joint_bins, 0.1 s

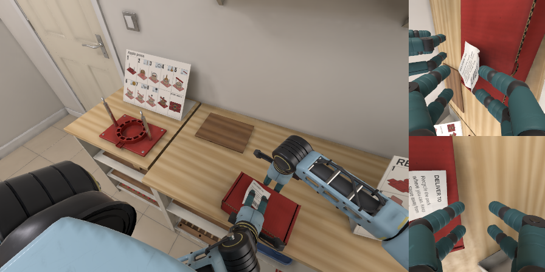R joints 66 10 -85 82 49 -82 75, 513 19 139, 31 -1 -95, 95 -3 31, 30, tips 19 -23 131, 19 23 131, -19 23 131, -19 -24 131. L joints -25 1 -45 123 -53 -67 47, 372 41 130, 76 7 -64, -64 -6 -76, 35, tips 18 9 133, 19 -42 131, -19 -42 132, -19 6 131. Torso joints 797. Base. Head 35 48. Camera 117 45 695, 55 38 -74, 57 -82 0

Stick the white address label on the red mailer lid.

128 128 128 128 128 128 128 69 128 128 128 128 128 128 128 128 128 128 128 128 129 126 128 123 125 128 132 80 128 128 128 128 128 128 128 128 128 128 128 128 128 128 128 128 128 128
